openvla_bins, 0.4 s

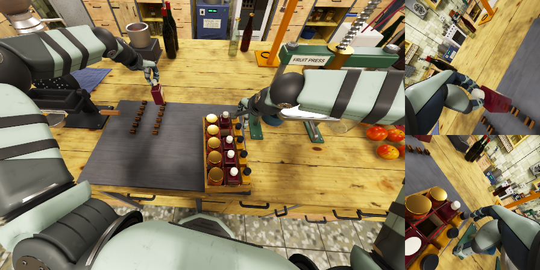R 154 -67 569, 1 55 83, -3 -83 55, 70, tips 13 -2 105, 20 81 106, 6 81 105, -9 34 55. L -213 -234 651, 0 56 83, -33 78 -53, 17, tips 12 -23 104, 20 -53 105, 5 -52 105, -8 -36 47. Base. Head 13 56. Camera 620, 0 -56 -83

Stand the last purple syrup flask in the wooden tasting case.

181 169 88 127 126 129 224 128 128 128 128 128 128 128 128 128 128 128 128 190 147 90 128 128 128 6 128 128 128 128 128 128 128 128 128 128 128 128 128 128 128 128 128
